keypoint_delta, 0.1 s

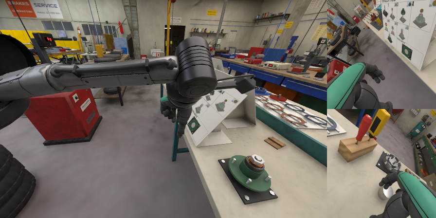R 812 305 163, -1 100 0, 99 1 11, 70, tips 15 4 125, 24 89 126, 6 90 125, -10 40 66, -21 39 60. L 50 228 264, -1 100 0, 6 0 -100, 52, tips 15 -13 125, 24 -80 125, 7 -80 125, -10 -40 66, -22 -39 59. Base. Camera 430, 1 53 85, 100 -2 0

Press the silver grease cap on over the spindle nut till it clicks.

R548506470498502512508500487t500499500i500500500m500500500r500500500l500500500 L500500500500500496500500504t500500500i500500500m500500500r500500500l500500500 B500500500
